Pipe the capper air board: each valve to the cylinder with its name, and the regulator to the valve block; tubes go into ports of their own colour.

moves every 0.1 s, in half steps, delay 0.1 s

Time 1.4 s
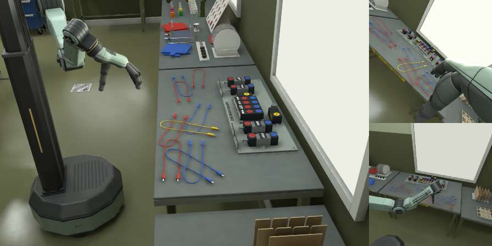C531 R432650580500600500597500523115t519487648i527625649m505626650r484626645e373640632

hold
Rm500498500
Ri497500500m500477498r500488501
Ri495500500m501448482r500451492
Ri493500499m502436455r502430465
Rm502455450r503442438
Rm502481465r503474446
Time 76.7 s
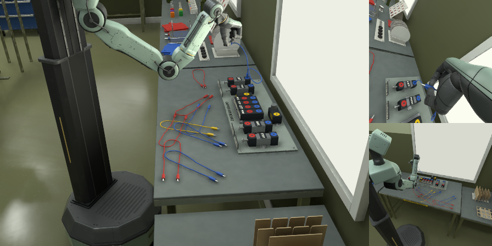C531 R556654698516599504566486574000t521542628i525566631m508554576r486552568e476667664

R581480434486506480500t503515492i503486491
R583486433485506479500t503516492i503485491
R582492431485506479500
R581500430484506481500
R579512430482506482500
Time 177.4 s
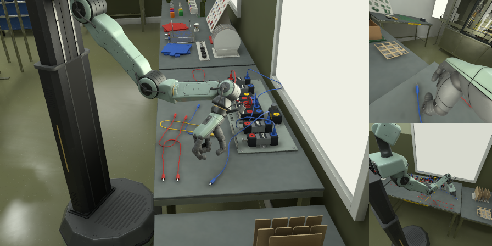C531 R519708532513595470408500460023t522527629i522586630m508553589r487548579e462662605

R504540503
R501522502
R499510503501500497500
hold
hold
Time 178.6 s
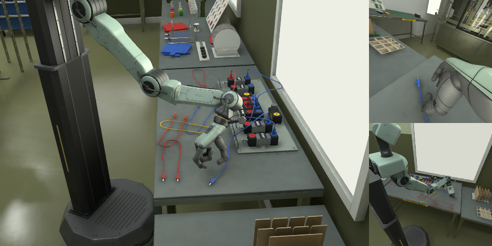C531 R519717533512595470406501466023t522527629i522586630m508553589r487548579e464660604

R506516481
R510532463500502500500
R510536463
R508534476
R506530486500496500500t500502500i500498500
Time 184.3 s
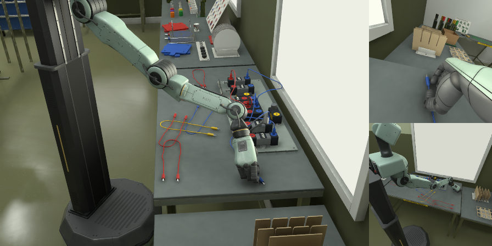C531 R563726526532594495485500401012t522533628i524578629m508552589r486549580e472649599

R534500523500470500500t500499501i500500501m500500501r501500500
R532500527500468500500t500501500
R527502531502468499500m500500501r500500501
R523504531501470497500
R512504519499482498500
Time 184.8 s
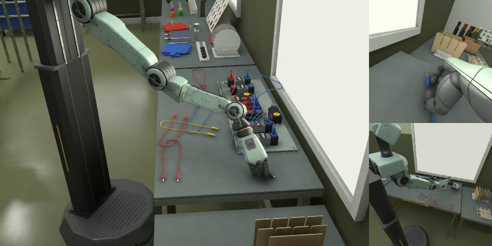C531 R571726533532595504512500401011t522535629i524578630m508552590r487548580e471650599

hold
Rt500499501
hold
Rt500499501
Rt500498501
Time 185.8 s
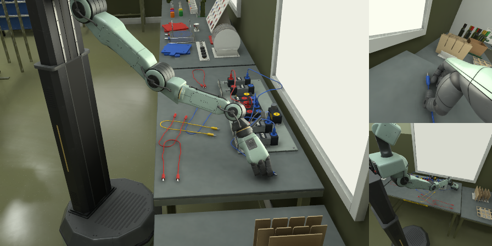C531 R571726535533594505517500401011t522535628i524578630m508552589r487548580e470652600

R497474499
R482466496
R465464493t500501500
R466472495
R478482496
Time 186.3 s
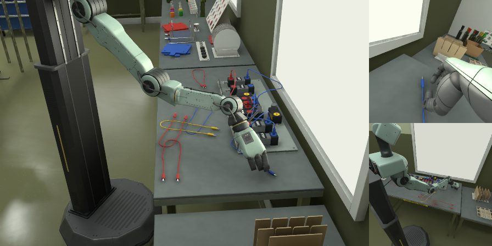C531 R567719534533594505517499401012t522534629i524578630m508552589r487548580e465658602

R490492498
R497498499
hold
hold
hold
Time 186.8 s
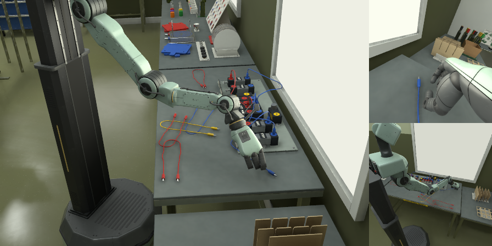C531 R565717534533594505517500401011t522534629i524578630m508552589r487548580e462661602

R500474500t500500499
R502442499t500503499i500497499m500500499r500500499
R500414500t500501500i500499500m500500501r500501500
R498396501t500502499i500498499m500500499r500500499
R500386500t501505498i501495498m500500497r500500497
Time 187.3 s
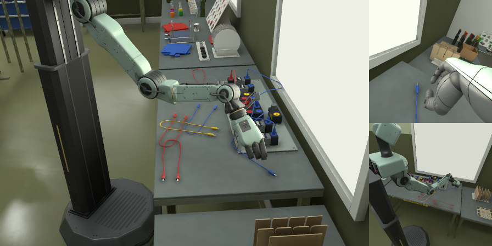C531 R564700534533594505517499401009t522536628i524576630m508552589r487549579e462661602

R502386499t500499500i500499500m500500501r500499500
R500386500t500498501i500502501m500500502r500500501
R500390500r500500502
R500408500
R500430500
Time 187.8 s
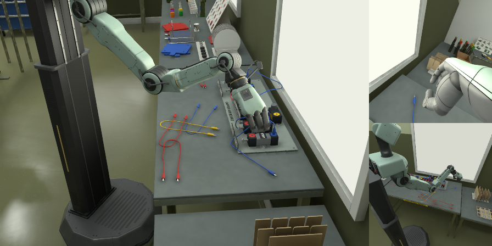C531 R564672534533594505517499401009t522536628i524577630m508552590r487548579e467655599

R500454500
R500474500
hold
R500496500
R500500500
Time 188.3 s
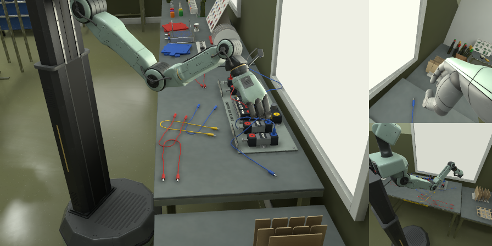C531 R564663534532594505517500401010t523536629i524577630m508552590r487548580e470651598

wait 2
B500500499
B500500495
B500500488
B500500481
B500500474
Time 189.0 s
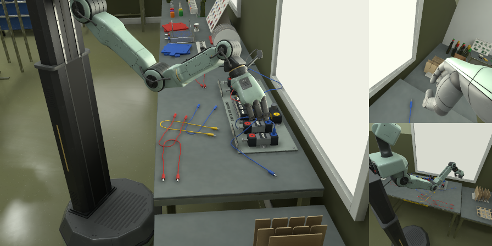C531 R561663528533594504514499401010t523536629i524577630m508552590r487548580e468650595

R498500496 B500500469
B500500464
B500500459
R497500499 B500500453
B500500449
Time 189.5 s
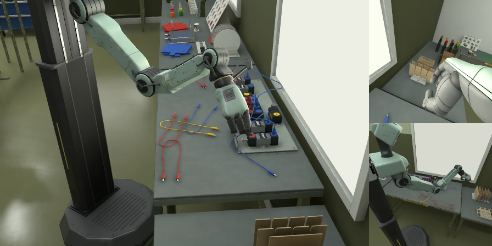C531 R544663506533594500501500400010t523536629i524577630m508552590r487548580e462650585

B500500445
B500500442
B500500439
B500500436
R499498498 B500500434
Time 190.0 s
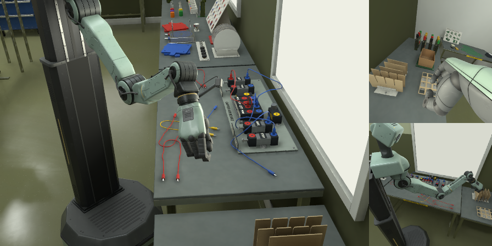C531 R504663470532594492476500403010t523536629i524577630m508552590r487548580e443651566

B500500433
B500500432
B500500432
B500500433
B500500434
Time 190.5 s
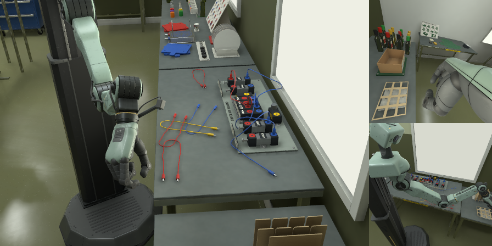C531 R459663446529594485454500411010t523536629i524577630m508552590r487548580e425650555

B500500435
B500500438
B500500441
R501500502 B500500444
B500500447
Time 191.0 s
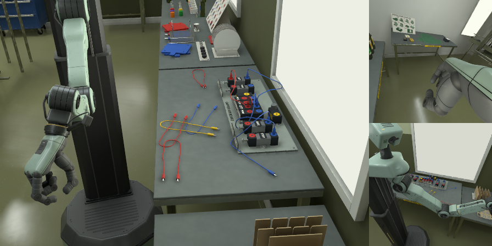C531 R409663433525594478434500425010t523536629i524577630m508552590r487548580e402650547

B500500452
B500500457
R503500501 B500500462
B500500468
B500500474
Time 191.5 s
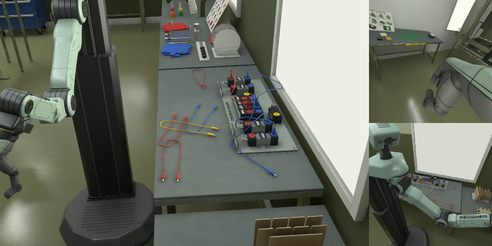C531 R373663432521594474422500437010t523536629i524577630m508552590r487548580e384651545

B500500479
R502500499 B500500485
R504500500 B500500492
B502500498
B511500500
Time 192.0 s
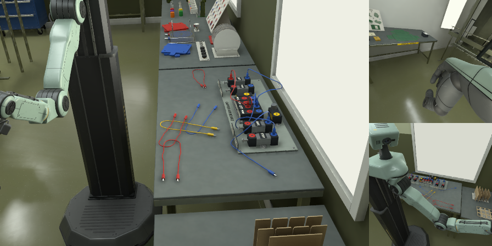C531 R361663433519594473419500442010t523536629i524577630m508552590r487548580e377651546

B524500500
R498504492502500499500 B537500500
R499508489 B546500500
B550500500
B549500500
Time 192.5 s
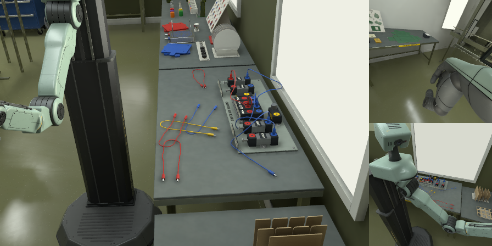C531 R360663415519594473419500442010t523536629i524577630m508552590r487548580e377650530

B544500500
B535500500
B523500500
hold
B501500503
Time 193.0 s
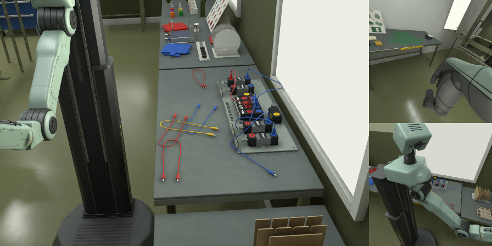C531 R361664395519595474419501442010t523536629i524577630m508552590r487548580e377650509

B499500509
B500500517
B500500523
R504504495 B500500529
B500500535
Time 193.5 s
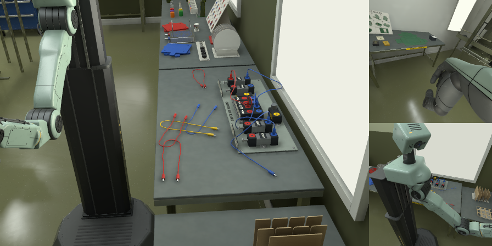C531 R375664395521594475423500436010t523536629i524577630m508552590r487548580e384650508

R502496504 B500500541
B500500546
B500500550
R502502499 B500500554
B500500558
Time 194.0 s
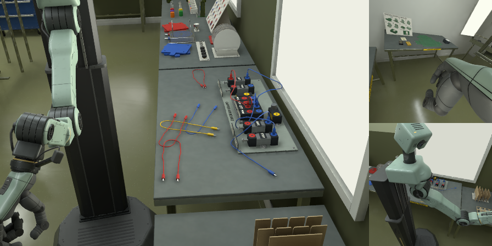C531 R415663397525594479436500423010t523536629i524577630m508552590r487548580e402650510

B500500561
B500500564
R502500499 B500500566
B500500567
B500500567
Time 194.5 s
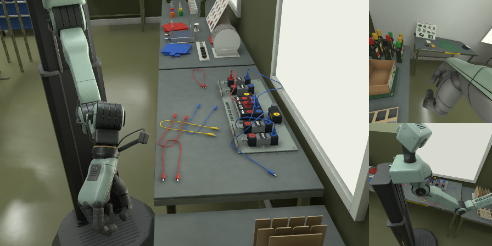C531 R461663410529594485454500411010t523536629i524577630m508552590r487548580e421650516

B500500567
B500500567
B500500565
B500500563
B500500560
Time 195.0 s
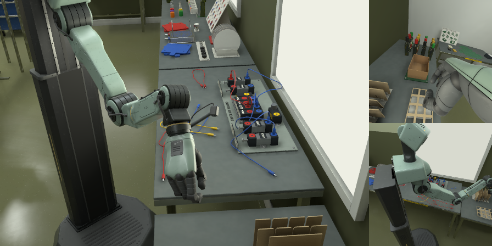C531 R509663437532594493479500402010t523536629i524577630m508552590r487548580e444650529

B500500557
B500500553
B500500549
R497500499 B500500544
B500500539
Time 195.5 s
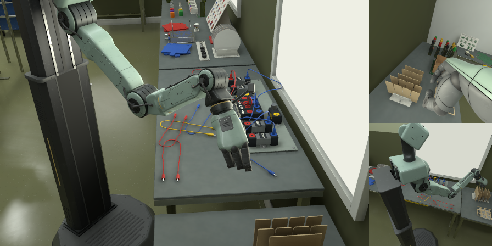C531 R542663467533594500499500400010t523536629i524577630m508552590r487548580e459650545

B500500534
B500500527
R499500498 B500500521
B500500514
R498498496 B500500508
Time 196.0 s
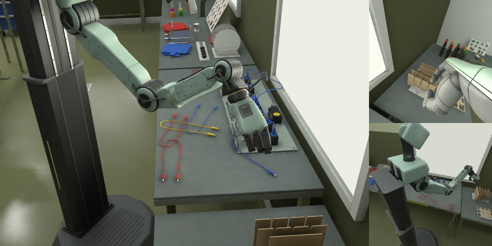C531 R556663485533594503510500401010t523536629i524577630m508552590r487548580e466650554

hold
hold
hold
R506514520t500498500i499502500
R510528542500502500500
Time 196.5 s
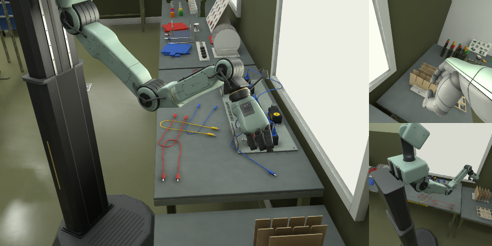C531 R557663486533594504511500401010t523536629i524577630m508552590r487548580e467650555

R515544564500512500500
R519552578500522500500t500499500i500501500
R521558586500532500500
R519558587500542500500
R519558587501546502500
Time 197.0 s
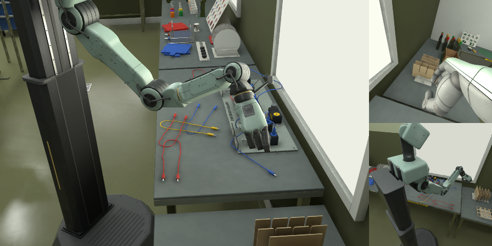C531 R562677506533594497491501400013t522534628i523579630m508552590r487548580e468656568

R520556584501546502500
R522554583500542500500
R520554584500536500500
R518546570501522502500
R512534550501510502500
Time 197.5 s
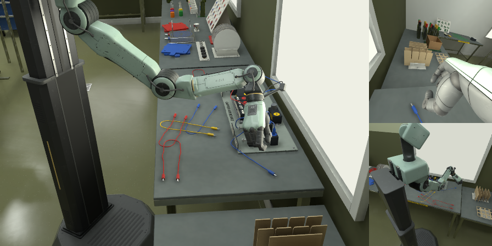C531 R568694530529594485453500412013t522534628i523579630m508552590r487548580e478651584

R507520530500504500500
R505512518
R503506510
hold
hold
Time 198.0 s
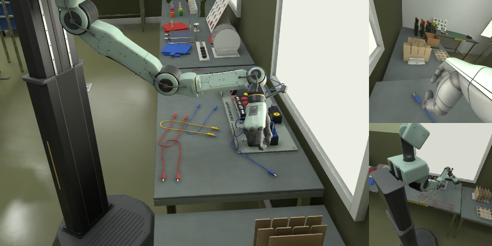C531 R569697535529594484451500413013t522534628i523579630m508552590r487548580e479650587

R499500498
hold
hold
hold
R499508498e501508497
R499524498e501524497
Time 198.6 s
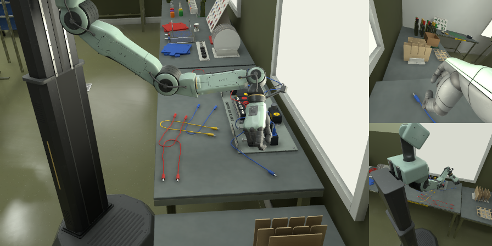C531 R569697535529594484452500413013t522534628i523579630m508552590r487548580e479650586

R499540498e500536500
R500550500e500540500
R500548500e500540500
R500540500e500540500
R500536500e500538500
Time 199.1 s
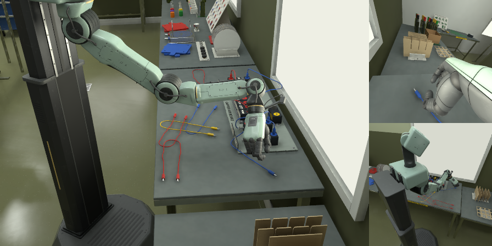C531 R569710534529595484452500413013t522534628i523579630m508552590r487548580e479661586

R500534500e500538500
R500536500e500538500
R500530500e502538499
R501516502e502528499
hold
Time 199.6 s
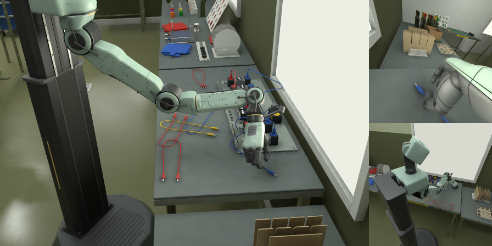C531 R569718534529594484451500413013t522534628i523579630m508552590r487548580e479670586

hold
hold
hold
R518520491500498500500
R535538480500494500500
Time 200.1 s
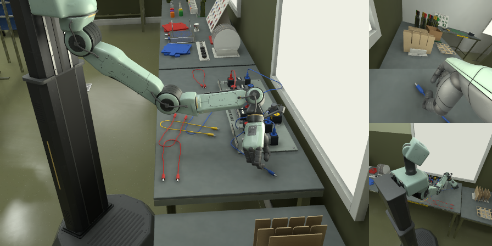C531 R570718534529594484452500412013t522534628i523579630m508552590r487548580e479671586

R533540481500494500500
R518536491
R505526497
hold
R500504500
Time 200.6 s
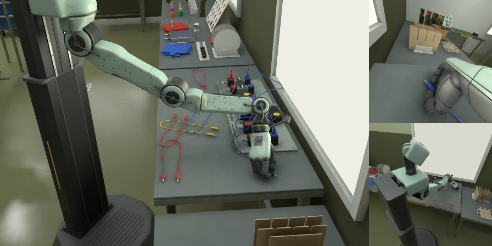C531 R575727531529595485454500411013t523534628i523579630m508552590r487548580e485662584

hold
R501504497t499503501i500497501
Rt500504501i501496501
R499504498i500495500
Rt500503500i500495500
Ri500495500
